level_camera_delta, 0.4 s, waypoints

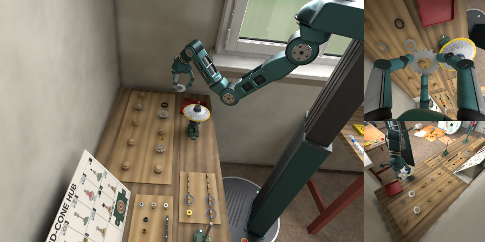R 60 666 1037, 0 100 0, 57 0 -82, 59, tips 0 -36 152, 34 19 153, -34 19 153. Base. Camera 914, 7 66 75, 99 -11 0

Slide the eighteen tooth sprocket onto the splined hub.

R590505427500496500485t500514495i480489492m520489493 B500500500
